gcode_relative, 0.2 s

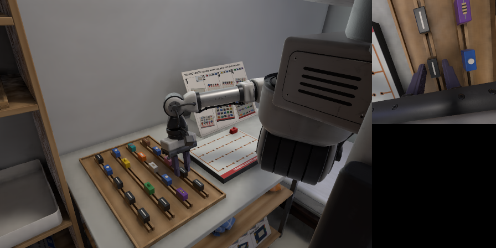R 588 -34 37, -20 0 -98, -1 100 0, 32. Base. Camera 96 345 522, 70 -56 -45, -61 -79 2

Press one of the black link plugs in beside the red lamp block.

G91 G1 X0.0 Y0.0 Z0.0 A0.0 B0.0 C0.0 S0.0
